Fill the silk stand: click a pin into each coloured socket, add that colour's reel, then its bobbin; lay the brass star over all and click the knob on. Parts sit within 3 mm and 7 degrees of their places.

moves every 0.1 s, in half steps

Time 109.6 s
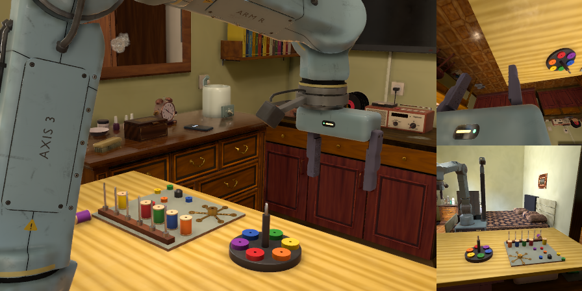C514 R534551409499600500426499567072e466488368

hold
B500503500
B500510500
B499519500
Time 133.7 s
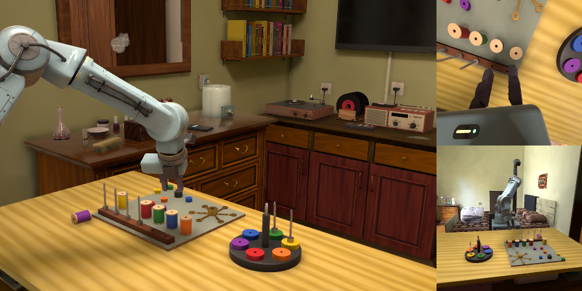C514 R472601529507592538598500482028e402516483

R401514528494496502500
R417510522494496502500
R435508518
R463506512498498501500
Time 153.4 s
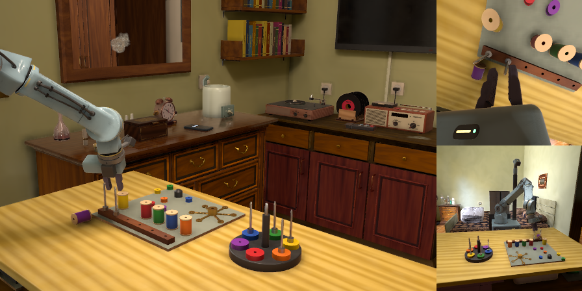C514 R432609553505594533599500485021e374521491

R492538503
R493522500
R494510502
hold
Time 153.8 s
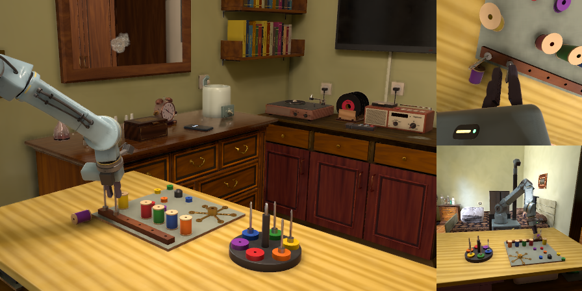C514 R430614553505594533599500485013e374523493

hold
R500500500500500500487
hold
hold
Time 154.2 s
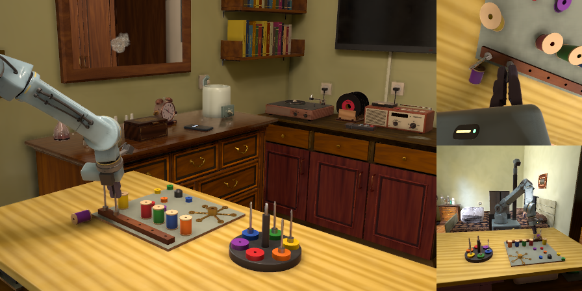C514 R430614553505594533599500485004e374523493

hold
hold
hold
hold
hold
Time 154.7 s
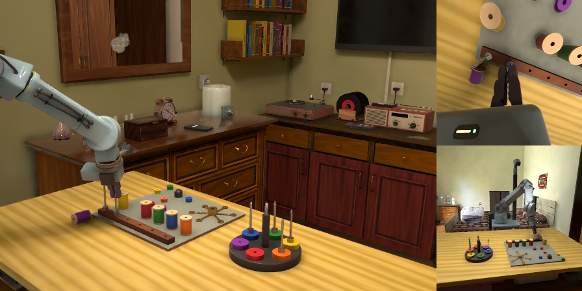C514 R430614553505594533599500485003e374523493

R500488500
R503472498
R519460488
R540458474
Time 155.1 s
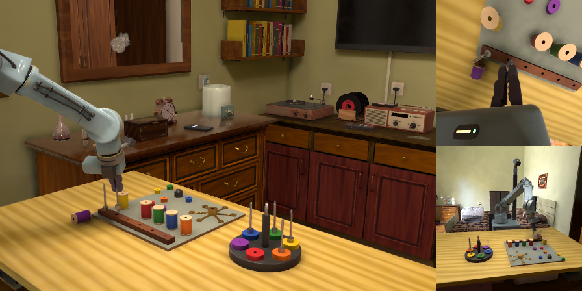C514 R433608551505594533599500485003e374521491

R567468460
R584480449
R591492442
R593496441
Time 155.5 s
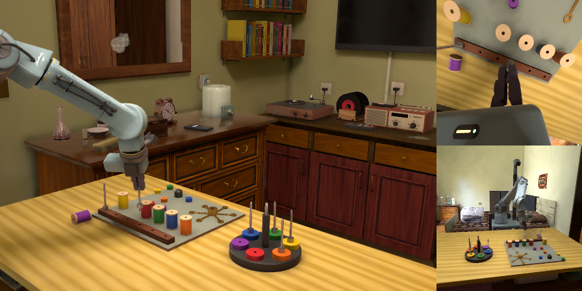C514 R451604540505594534599500486003e386517487

R591498442
R594500442e564506492
R594498442500502500500
R593498441
